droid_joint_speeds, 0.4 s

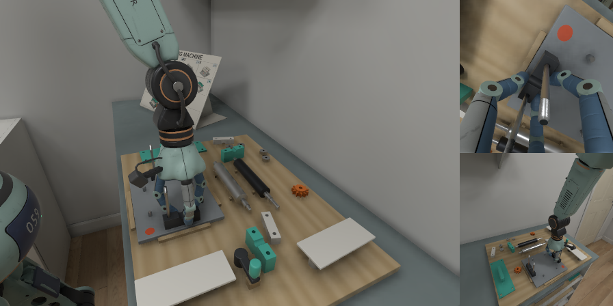R joints 14 30 123 -17 21 -88, 387 -134 892, 0 -13 -99, 0 99 -13, 28, tips 0 -20 151, 20 12 147, -20 12 147. Torso joints 313. Base. Camera 308 -504 1237, 37 79 -49, 91 -41 3

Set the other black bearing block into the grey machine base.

[0.00, -0.06, 0.00, 0.04, 0.05, -0.04, 0.69, 0.000, -0.048, 0.000, 0.027, 0.013, -0.001, -0.027, 0.013, -0.001, 0.000, 0.000, 0.000, 0.000]
